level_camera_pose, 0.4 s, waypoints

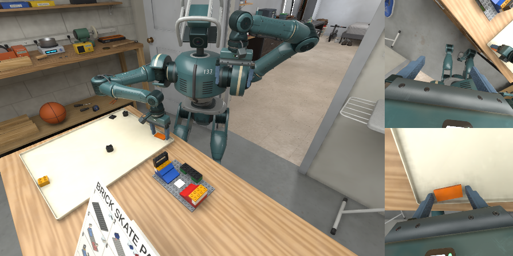R -165 608 754, 0 100 1, -86 0 50, 76. L 157 305 704, 0 100 0, -97 0 25, 110. Base. Camera 626, 0 60 80, 100 0 0
R459652438500600501414500550076 L539576426500600500403500525110 B500500500

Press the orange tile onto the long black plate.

R459652438500600501414500550036
